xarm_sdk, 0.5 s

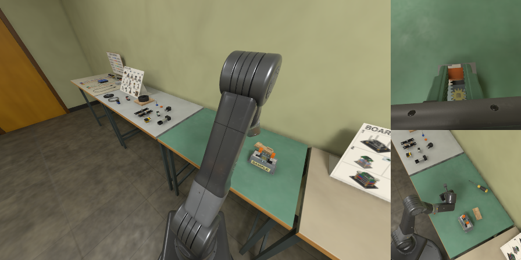R 537 -129 119, 39 49 -78, 78 -62 0, 20. Base. Camera -82 0 618, 79 1 -61, 1 -100 0
arm.set_servo_cartesian([536.9, -129.4, 119.2, 179.9, -38.8, 51.5])
arm.set_gripper_position(157)
base.move(0.0, 0.0, 0.0)

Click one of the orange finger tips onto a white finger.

arm.set_servo_cartesian([537.3, -128.5, 101.9, 179.9, -38.8, 51.5])
arm.set_gripper_position(0)
base.move(-0.1, 0.0, 0.0)
